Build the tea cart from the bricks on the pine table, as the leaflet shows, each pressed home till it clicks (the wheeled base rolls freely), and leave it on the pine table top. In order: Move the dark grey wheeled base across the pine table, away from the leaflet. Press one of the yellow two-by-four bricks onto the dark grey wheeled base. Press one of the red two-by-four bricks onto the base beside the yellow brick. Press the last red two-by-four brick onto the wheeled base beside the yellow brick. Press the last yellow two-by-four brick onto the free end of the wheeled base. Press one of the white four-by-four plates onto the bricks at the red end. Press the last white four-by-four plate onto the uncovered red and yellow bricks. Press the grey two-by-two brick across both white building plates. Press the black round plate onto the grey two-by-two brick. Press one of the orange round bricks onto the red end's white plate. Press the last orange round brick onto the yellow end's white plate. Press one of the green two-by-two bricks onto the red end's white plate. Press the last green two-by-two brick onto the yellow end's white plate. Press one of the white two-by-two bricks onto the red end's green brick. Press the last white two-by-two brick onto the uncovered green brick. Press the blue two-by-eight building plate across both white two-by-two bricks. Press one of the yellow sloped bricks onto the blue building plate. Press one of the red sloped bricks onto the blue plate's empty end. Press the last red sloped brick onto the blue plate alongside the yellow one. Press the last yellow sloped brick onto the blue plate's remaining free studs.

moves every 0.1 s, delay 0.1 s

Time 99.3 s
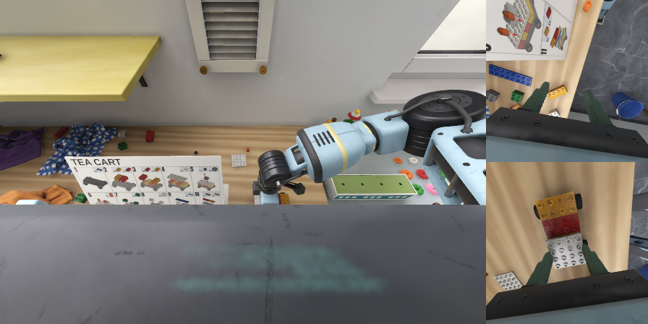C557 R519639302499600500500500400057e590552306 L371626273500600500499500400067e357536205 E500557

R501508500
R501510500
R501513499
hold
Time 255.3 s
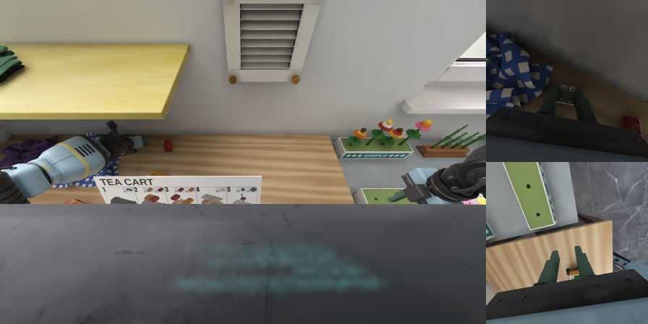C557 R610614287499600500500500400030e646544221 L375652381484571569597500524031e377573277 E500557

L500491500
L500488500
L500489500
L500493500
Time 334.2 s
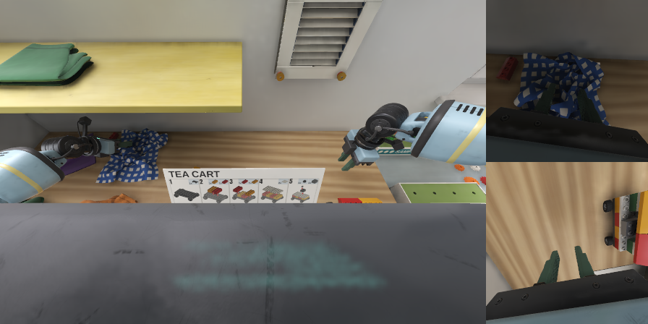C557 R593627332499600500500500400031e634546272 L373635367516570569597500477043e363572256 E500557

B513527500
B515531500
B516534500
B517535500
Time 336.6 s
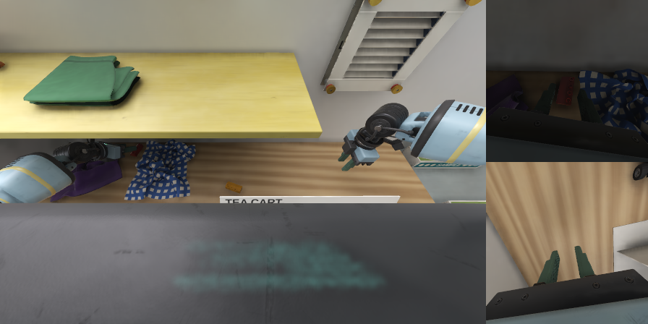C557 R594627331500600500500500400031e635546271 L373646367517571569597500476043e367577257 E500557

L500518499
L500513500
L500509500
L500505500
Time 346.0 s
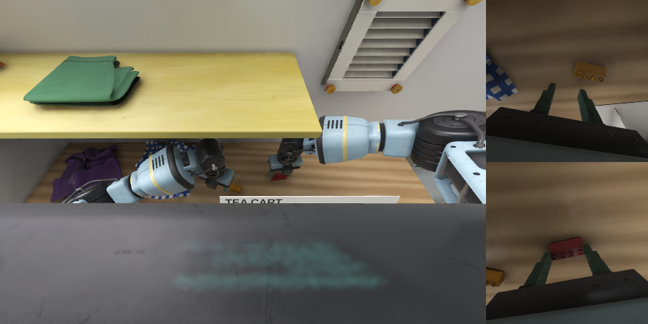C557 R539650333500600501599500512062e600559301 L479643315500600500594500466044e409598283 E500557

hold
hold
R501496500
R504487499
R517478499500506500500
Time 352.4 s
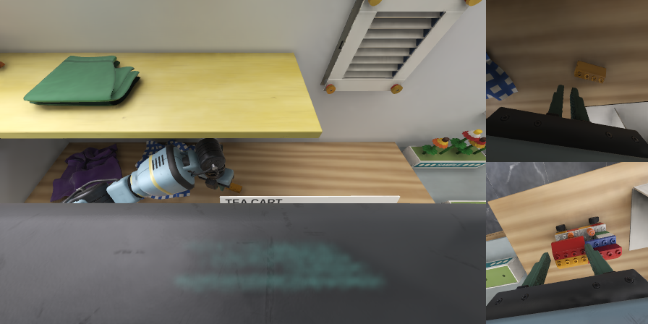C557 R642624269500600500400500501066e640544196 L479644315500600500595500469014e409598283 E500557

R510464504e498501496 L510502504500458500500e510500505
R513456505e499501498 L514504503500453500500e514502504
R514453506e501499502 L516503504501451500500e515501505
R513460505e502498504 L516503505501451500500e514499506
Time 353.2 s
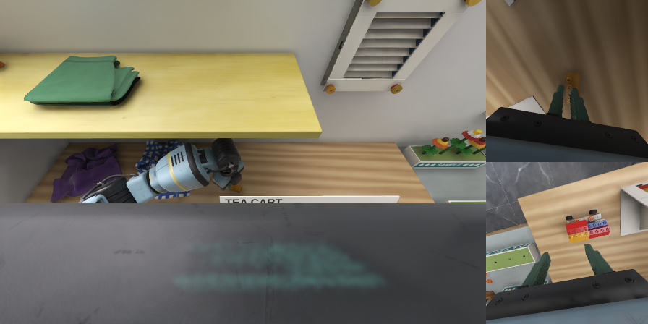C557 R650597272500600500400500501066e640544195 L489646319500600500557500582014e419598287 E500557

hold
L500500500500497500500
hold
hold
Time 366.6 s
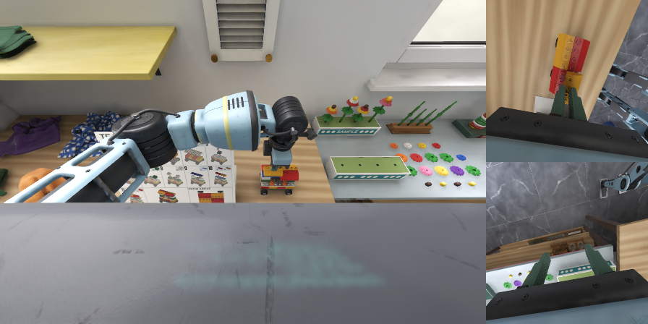C557 R650597272500600500400500501066e640544196 L527617322500600501499501400009e451564308 E500557

L497512499
L499514500
L501512501
L502507501
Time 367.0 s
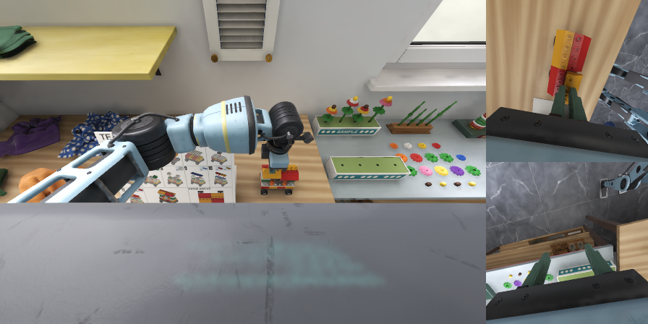C557 R650597272500600500400500501066e640544196 L526621322501600500498500400009e449567308 E500557

L501504501
L500505501
L500506501
L500507501
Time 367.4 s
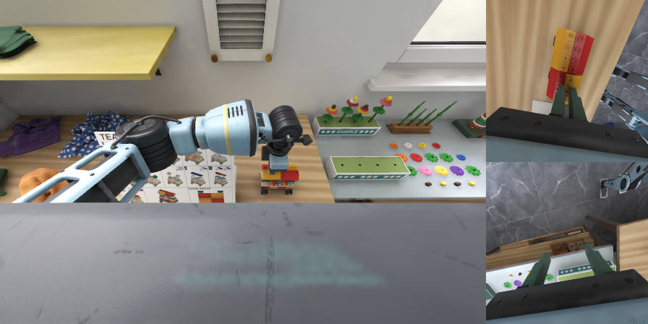C557 R650597273500600500400500501066e640544196 L527623322501600500498500400009e450567307 E500557

L499508501
L499508500500500501500
L498507501
L498505501
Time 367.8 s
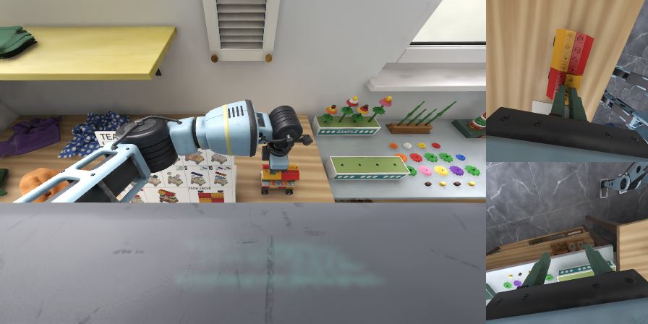C557 R650597273500600500400500501066e640544196 L527623322501600500498500400009e450568307 E500557

hold
hold
L499501501
L499498501
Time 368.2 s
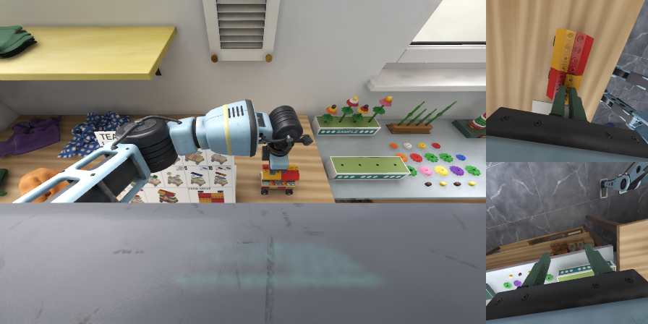C557 R650597273500600500400500501066e640544196 L527623322501600500498500400009e450567307 E500557

L500497500
L501497500
L501500500
hold
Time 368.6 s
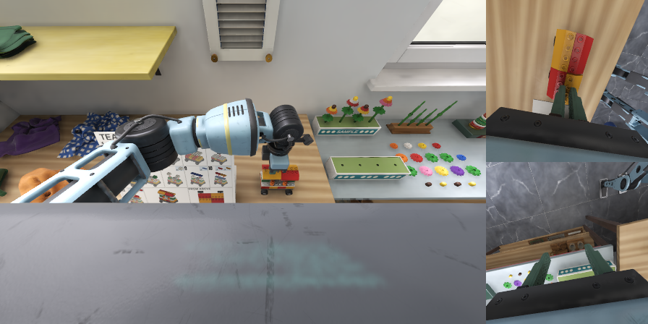C557 R650597272500600500400500501066e640544196 L527623322500600500498500400009e450567307 E500557

L500503500
L500505500
L500506500
L499506500
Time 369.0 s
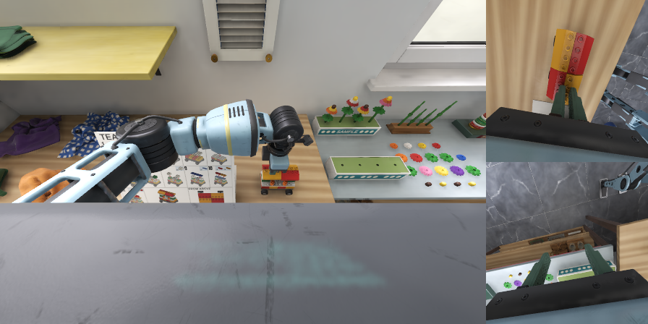C557 R650597272500600500400500501066e640544196 L527623322501600500498500400009e450567307 E500557

L499507500
hold
L499505500
L499504500
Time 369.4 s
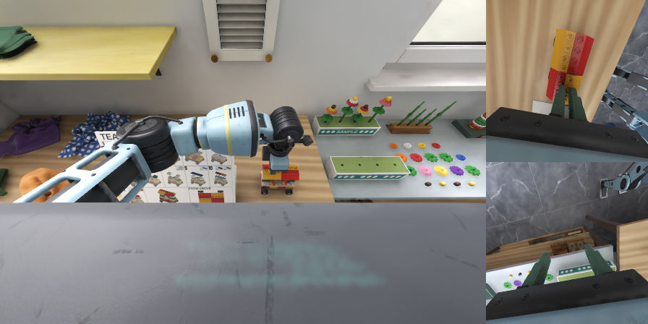C557 R650597273500600500400500501066e640544196 L527624322501600500498501400009e451567307 E500557

hold
hold
L500500500500500500500
hold
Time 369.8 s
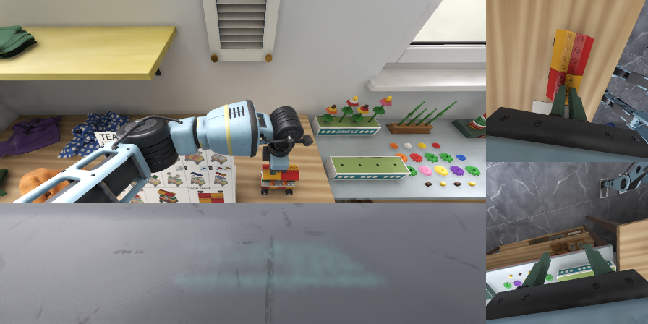C557 R650597272500600500400500501066e640544196 L527624322501600500498500400009e450567307 E500557

hold
hold
L500500500500500500510
L500500500500500500506
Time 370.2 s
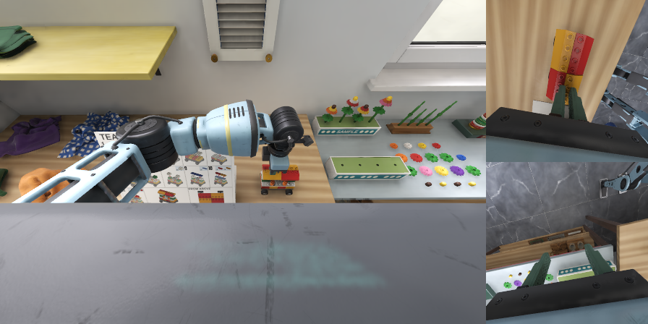C557 R650597272500600500400500501066e640544196 L527623322501600500498500400009e450567307 E500557

hold
hold
L500499500
L499496500
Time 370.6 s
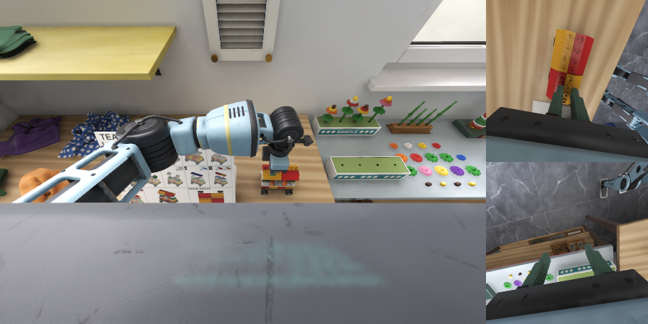C557 R650597272500600500400500501066e640544196 L527623322501600500498500400015e450567307 E500557

L499495498
L500497492
L501500489
L501503493499500501500
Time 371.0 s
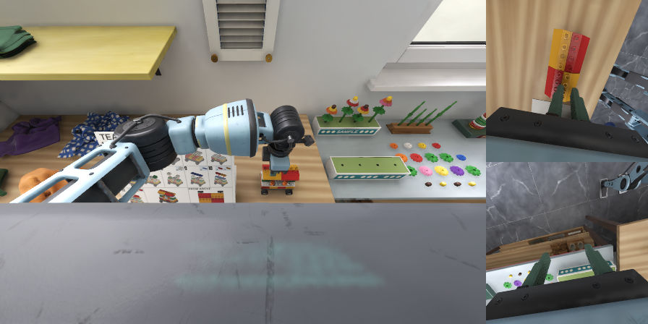C557 R650597272500600500400500501066e640544196 L527622320501600500498500400015e450567307 E500557

L500505498
L500506500
L500507500
L500510500
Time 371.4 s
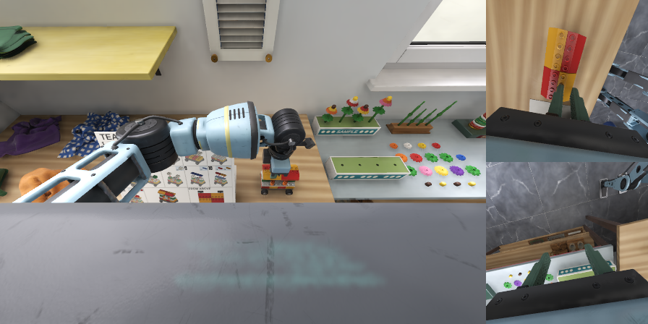C557 R650597273500600500400500501066e640544196 L527623319500600500498500400015e450567307 E500557

L499511500
hold
L498507500
L498502500
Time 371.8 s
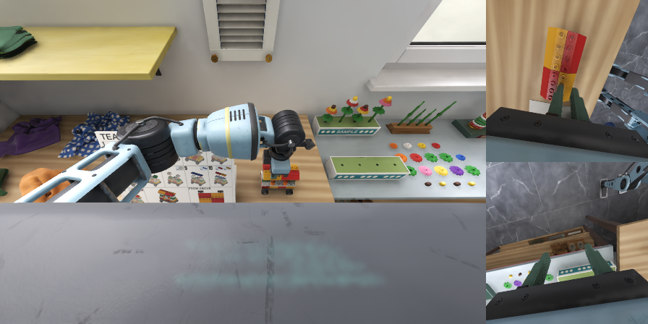C557 R650597273500600500400500501066e640544196 L527624319500600501498501400015e451568307 E500557

L499499500
L500498500
hold
hold
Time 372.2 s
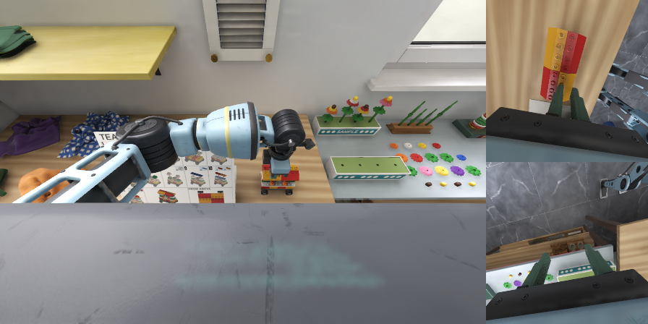C557 R650597272500600500400500501066e640544196 L527623319500600500498500400015e450567307 E500557

hold
L498491499500500500535
L493480494
L480471480
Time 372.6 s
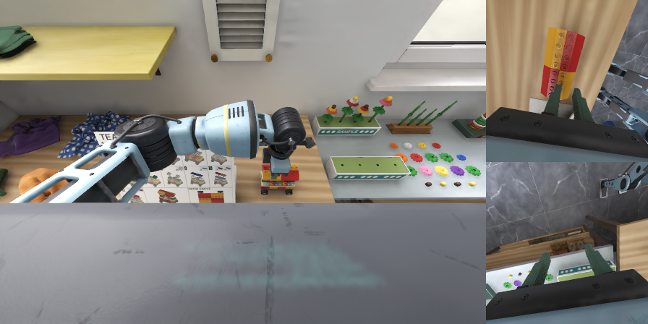C557 R650597272500600500400500501066e640544196 L526620318500600500498500400030e450567307 E500557

L467468466
L458469458e459490505
L458474457e461483504
L467482466e471485502
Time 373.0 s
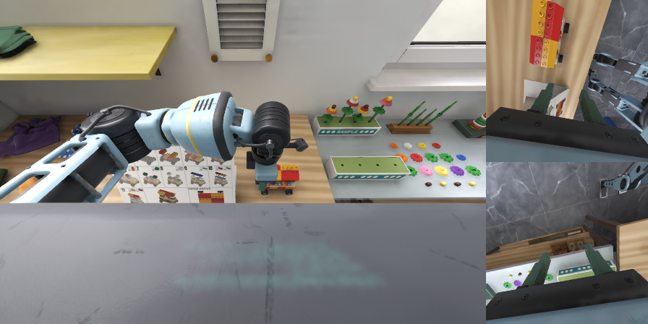C557 R650597272500600500400500501066e640544196 L512607304500600500498500400050e437562310 E500557

L479489478
L489496489
hold
hold
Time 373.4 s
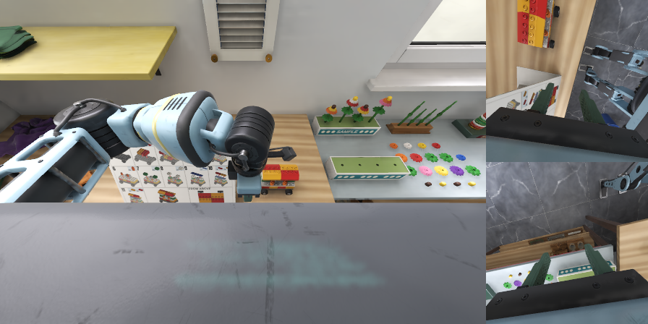C557 R650597273500600500400500501066e640544196 L504603296500600500498500400050e428559310 E500557

hold
hold
hold
hold
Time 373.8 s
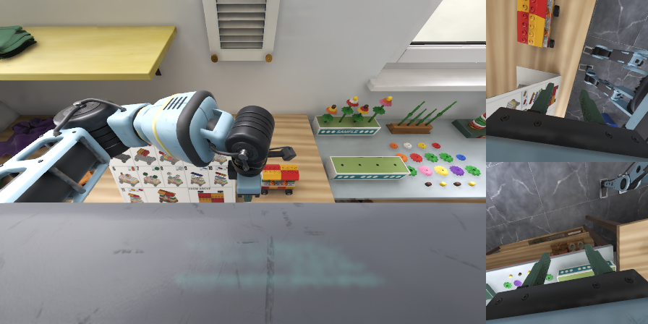C557 R650597273500600500400500501066e640544196 L504603296500600500498500400050e428559310 E500557

hold
hold
hold
hold
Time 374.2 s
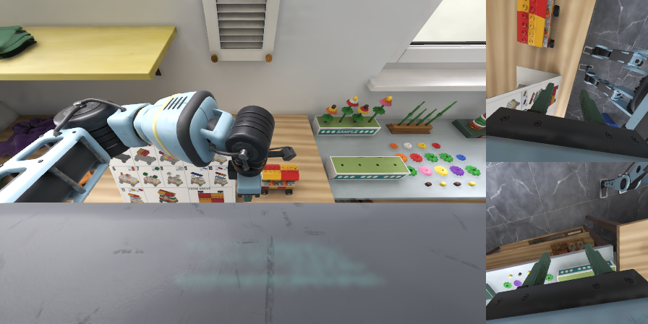C557 R650597273500600500400500501066e640544196 L504603296500600500498500400050e428559310 E500557

done
